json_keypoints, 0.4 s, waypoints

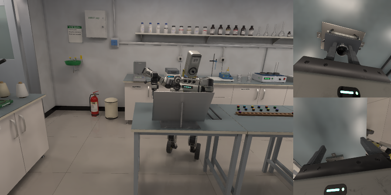R 422 -282 107, 0 0 -100, -93 -36 0, 110. L 422 -61 90, -9 -4 -99, -36 93 0, 33. Base. Camera 2043 229 605, -90 -32 -29, -35 94 3
{"right": {"points": [421.5, -281.4, 227.1, 482.4, -258.6, 107.1, 360.9, -304.9, 107.1]}, "left": {"points": [433.1, -56.9, 209.3, 412.3, -36.4, 89.9, 431.2, -86.2, 90.0]}, "base": [0.0, 0.0, 0.000]}

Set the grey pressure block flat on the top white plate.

{"right": {"points": [421.2, -282.0, 227.0, 482.1, -258.5, 107.2, 360.7, -304.9, 106.9]}, "left": {"points": [433.2, -57.5, 207.3, 408.6, -26.5, 88.1, 434.9, -96.1, 87.8]}, "base": [0.2, -0.1, -0.001]}
